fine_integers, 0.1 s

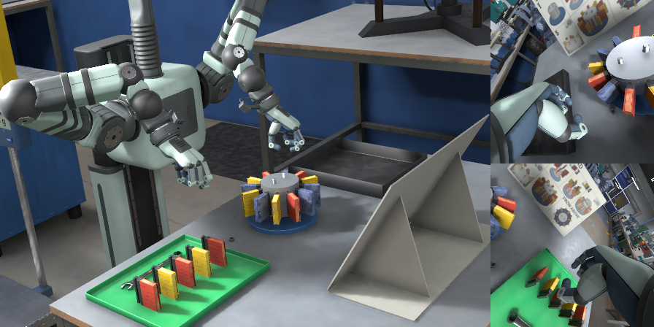R 428 -274 181, 2 1 -100, 100 -3 2, 13, tips 14 21 90, 14 58 91, 5 36 62, -8 34 55. L 391 107 123, -5 -14 -99, -91 -40 10, 13, tips 14 -22 90, 14 -57 91, 5 -37 62, -9 -34 56. Base. Camera 1416 -1276 784, -60 71 -37, 79 61 -9
42817,-27352,18146,22506,21834,279,1346,1391,2114,9034,1412,5803,9140,487,3638,6207,-810,3385,5527,39069,10656,12291,25128,-16322,461,1262,1420,-2173,9028,1428,-5726,9145,506,-3665,6207,-868,-3412,5554,0,0,0

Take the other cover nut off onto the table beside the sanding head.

42819,-27344,18144,22507,21829,272,1359,1394,2106,9036,1387,5847,9193,479,3658,6185,-809,3393,5528,38336,11222,9113,24459,-16085,1188,1318,1427,-2155,9011,1470,-5654,9154,476,-3672,6172,-868,-3413,5566,4,4,0
